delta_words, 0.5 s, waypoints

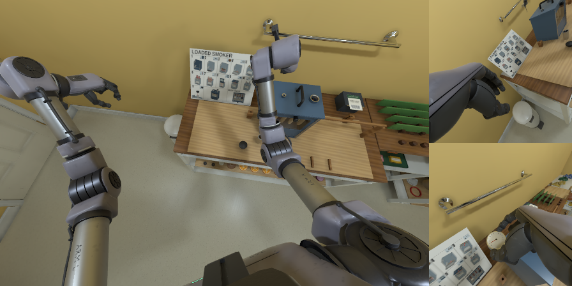R 255 443 533, -22 82 53, 95 6 31, 24, tips 15 20 124, 23 72 125, 5 45 63, -12 43 55, -28 40 51. L -399 461 356, 5 100 8, -62 9 -78, 28, tips 15 -25 125, 22 -69 126, 5 -68 125, -11 -41 66, -27 -38 59. Base. Camera 838, 0 93 36, 100 0 0

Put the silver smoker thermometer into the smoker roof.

R left 2 away 1 tipaway 0 close 15t503516497i499486497m500500500r500500500l500499500 L left 2 away 1 tipnear 1 close 1t500500500i500499499m500500500r500500499l500500500 B434485457
